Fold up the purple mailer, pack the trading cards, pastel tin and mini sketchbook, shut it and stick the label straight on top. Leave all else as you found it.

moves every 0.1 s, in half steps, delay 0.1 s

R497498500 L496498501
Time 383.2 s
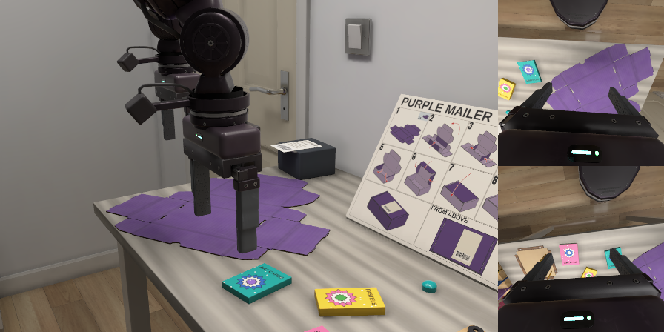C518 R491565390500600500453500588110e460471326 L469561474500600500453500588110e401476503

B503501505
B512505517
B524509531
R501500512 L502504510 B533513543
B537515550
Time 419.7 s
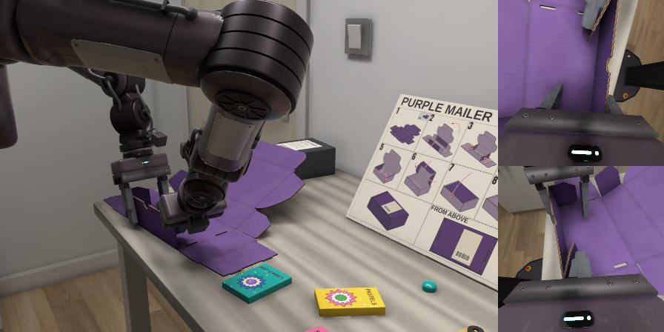C518 R464603478467568565589500546000e502514372 L447607499518594470423494436069e373510547

hold
R492500499
hold
R507500500
R530500501
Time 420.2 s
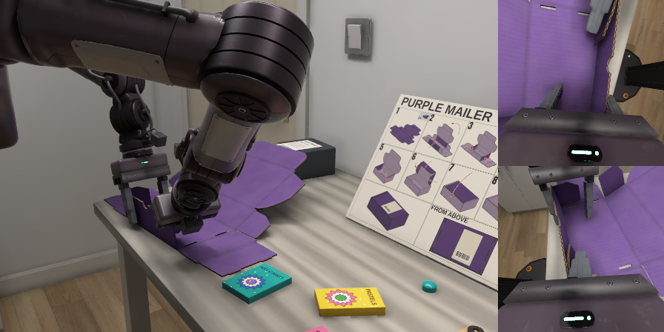C518 R462603478467568565589500546000e501514372 L447607499518594470423495436069e373510547

R551500493499498498500
R558500481496496498500
R551498464492496496500
R540496450489494495500
R538490456487494492500e497474482
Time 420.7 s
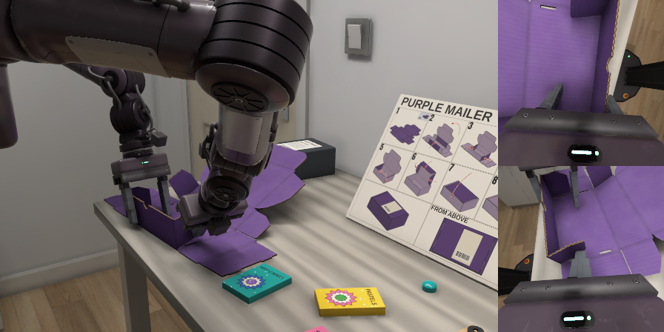C518 R475603472466572561587500549000e501511368 L447607499518594470423495436069e373510547

R549482483483498490500e504468502
R557478504480500489500
R558478513480500489500
R561480523480500489500
R568480538480500489500
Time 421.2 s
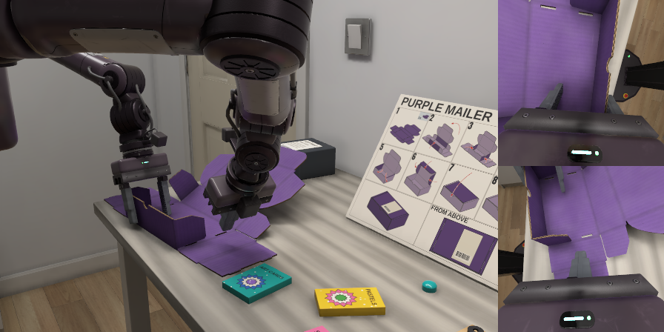C518 R488598469472582549586500550000e502504369 L447607499518594470423495436069e373511547

R571484553482500488500
R570492561482500488500
R567504560479498488500
R565518554479500488500
R545534537486500490500
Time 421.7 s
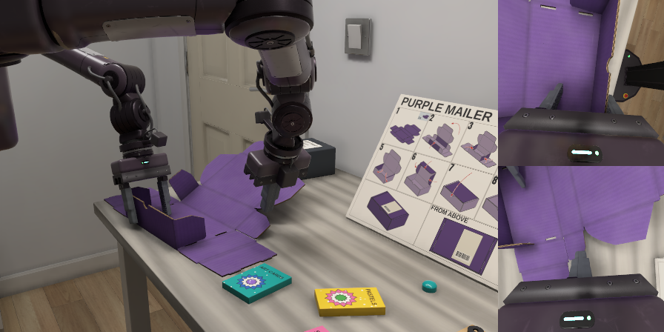C518 R509596484482593531586500551000e505499394 L447607499518594470423495436069e373511547

R511552509
R490546490502500499500
R484514484506500501500
R484488487508500504500
R480480489513500508500
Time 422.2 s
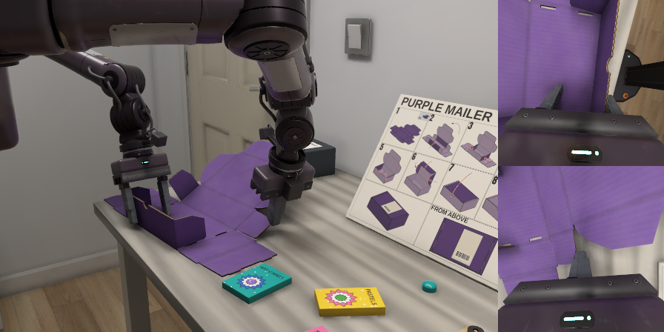C518 R510603486484594529586499551000e504503402 L447607499518594470423495437069e373511547

R473480490515500511500
R464480487518500512500
R453480492522500514500e502504444
R443480499524504517500
R443482513527510518500
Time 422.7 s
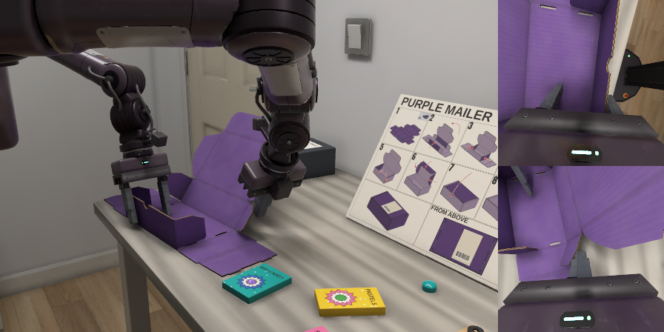C518 R502597483475585546587499549000e505503387 L447607499518594470423494436069e373510547

R448488527530514515500
R454500539533518516500
R460512548536520516500
R469522544529520514500
R484526533515516507500
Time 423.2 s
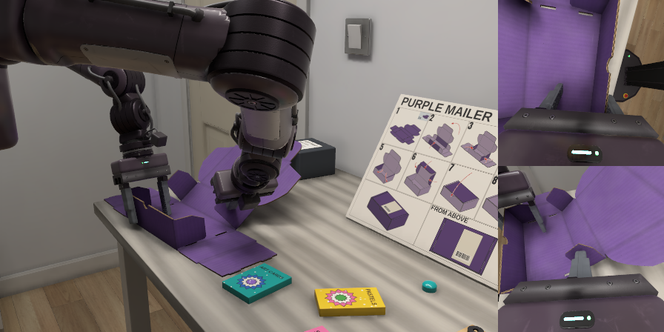C518 R489596491473566570593500537000e503513377 L447607499518594470423495436069e373510547

R492526527506512501500
R496524522
R500518514
hold
R500504503
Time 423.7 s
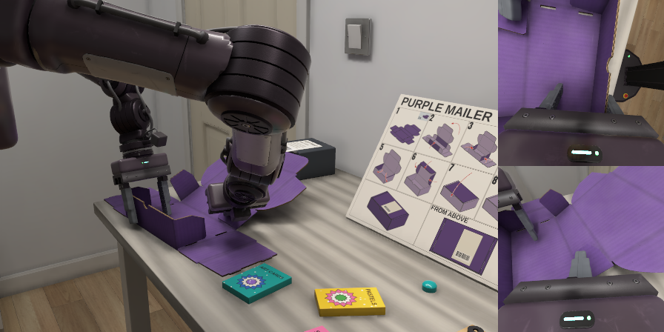C518 R487602498478560577596500528000e502519381 L447607499518594470423495436069e373510547

hold
R504490495497496500500
R510468483497492500500
R513464481500494500500
R506482488
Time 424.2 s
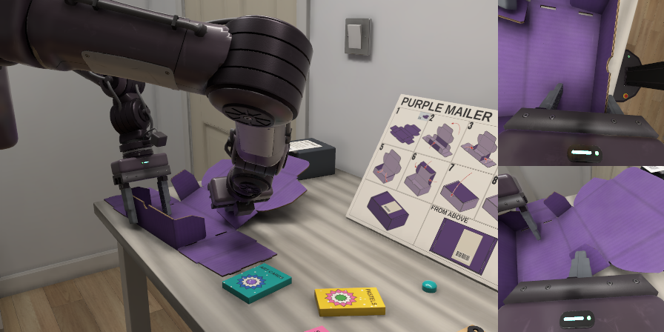C518 R489598496475560576595500531000e502517379 L447607499518594470423495436069e373510547

hold
hold
hold
hold
hold
R504502502
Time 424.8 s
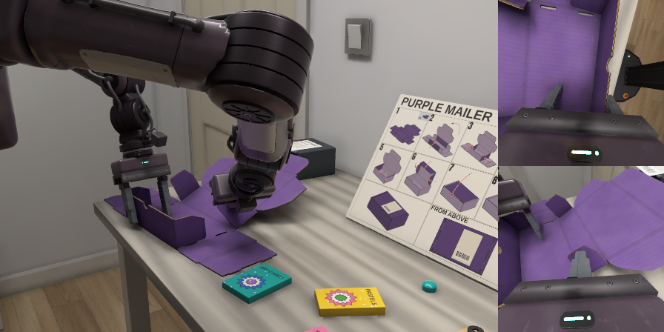C518 R489597495475560576595500532000e502516377 L447607499518594470423495436069e373510547

hold
hold
R500502500
hold
hold
R501492492
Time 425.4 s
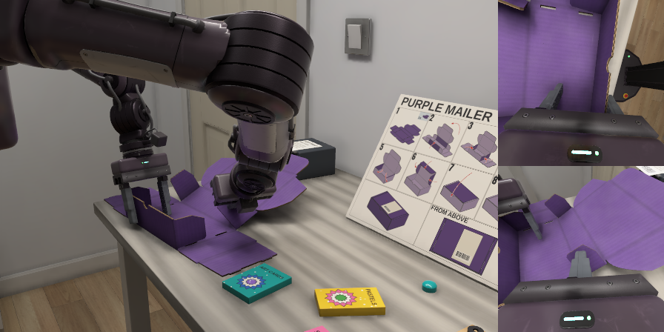C518 R489597495475560576595500532000e502516377 L447607499518594470423495436069e373510547

R505480482498502501500
R505474477483514504500
R504474475470528509500
R504474475464534511500
R503474476461534510500
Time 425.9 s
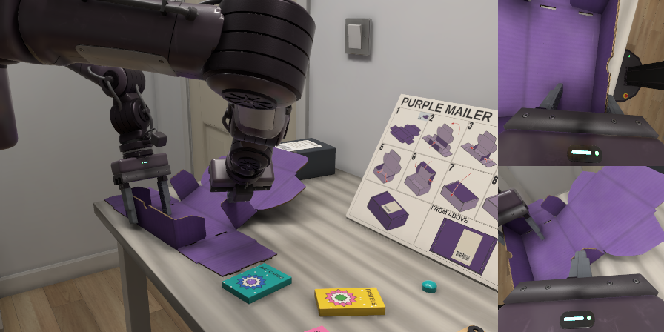C518 R490591489482570569598508517000e502512373 L447607499518594470423495436069e373510547

R504476478461534510500e509466530
R503478480464534511500
R506480484463536509500
R505484487461536510500
R508488494462536512500
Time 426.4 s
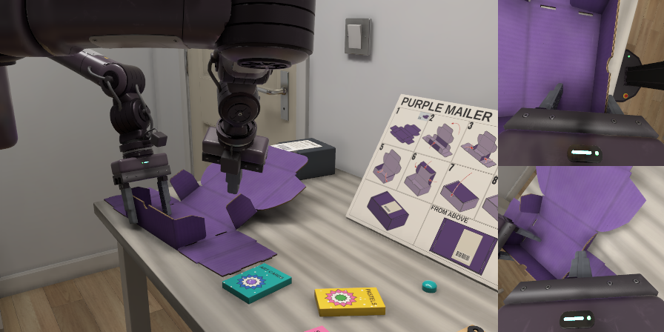C518 R491585484493590544596518479000e504504380 L447607499518594470423495436069e373510547

R510494500462534512536
R510502508463534509500
R509508513463534509500
R510512518462534512500e477476609
R512514521462536512500e464466619
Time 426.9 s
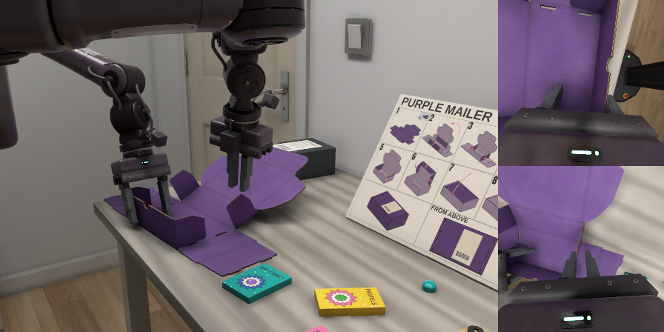C518 R494585485492599512581513442023e504499403 L447607499518594470423495436069e373510547

R514514524463536509500e454478618
R512514521464532508500e443492616
R508508514479518505500e460498572
R503500505496506501500
R503500498
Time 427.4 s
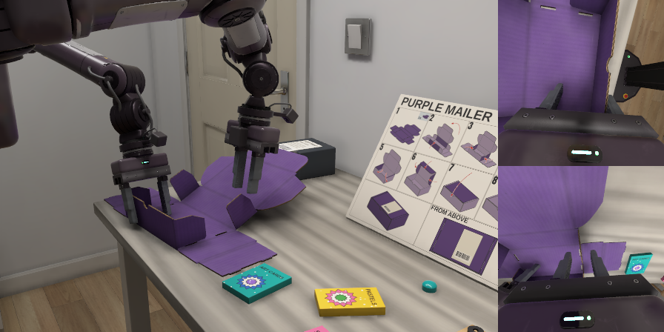C518 R496588490484598487562500422036e493494431 L447607499518594470423495437069e373510547

hold
R502504499
R496520498e498502504
R492536496e496506505
R491542494e499512506
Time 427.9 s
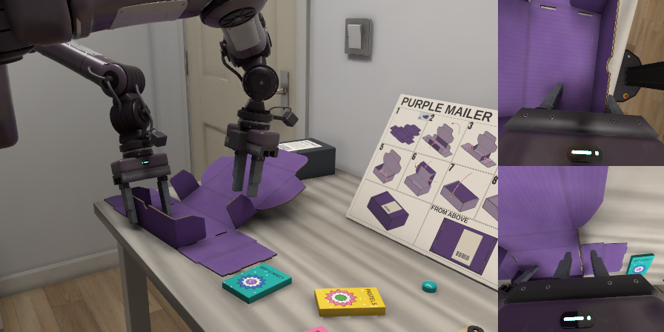C518 R496591490484598487562500422036e493494431 L447607499518594470423495437069e373510547

R493540493e498520504
R497526495
hold
R500498500
R500498500500500500464
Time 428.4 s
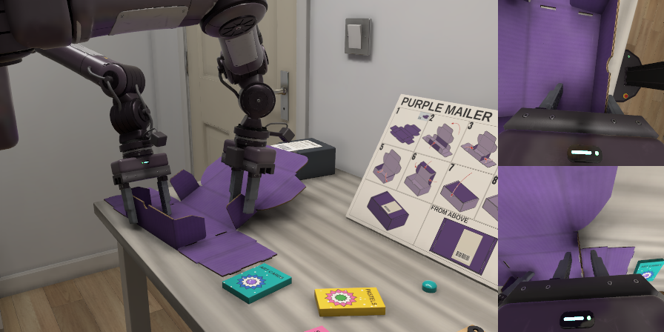C518 R494598489484598487562500422036e493498431 L447607499518594470423495437069e373511547

R502500499
hold
hold
hold
hold
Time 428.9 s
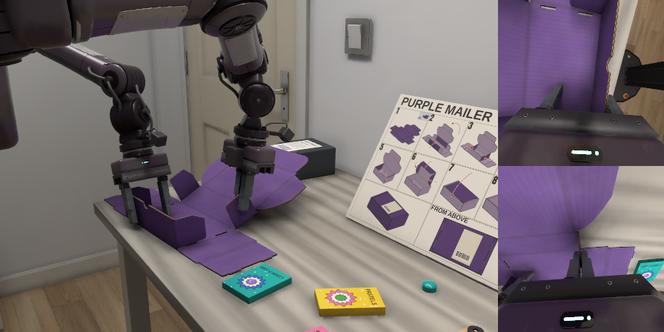C518 R494598489484598488562500422003e493497431 L447607499518594470423495437069e373511547

R501500494
R493500490506500491500
R484498484513500481500
R477500477517498478500
R473502475516498481500
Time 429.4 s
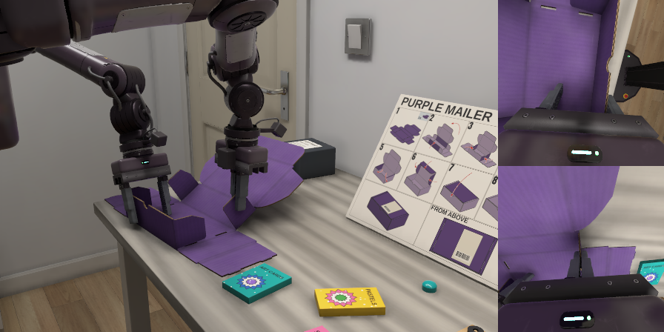C518 R493597488493600494562500421002e496496425 L447607499518594470423495437069e373511547

R471508476515496482500
R469512477513496484500
R467518477511496485500
R467526477510496483500
R467532477511496485500
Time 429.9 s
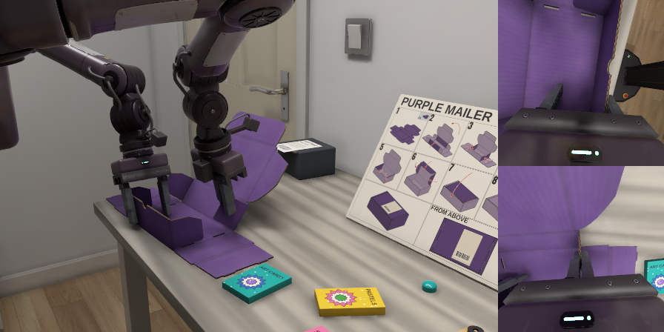C518 R488597483518597515561501421003e501494414 L447607499518594470423494437069e373510547

R471536479511496488500
R478532486502496496500
R487526492495496503500
hold
hold
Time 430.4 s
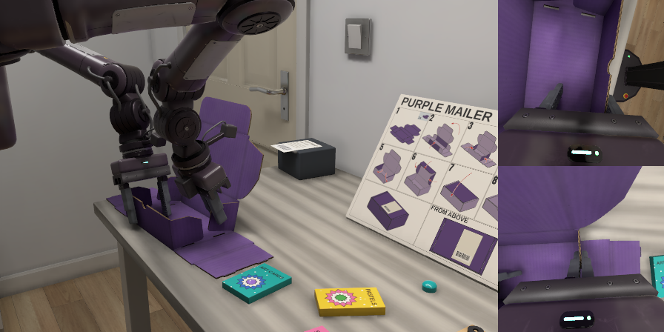C518 R485600481529593523561500421002e501496413 L447607499518594470423495437069e373511547

R485526489495502506500
R480530482495506506500
R482530481 L497520500
R488522486
hold
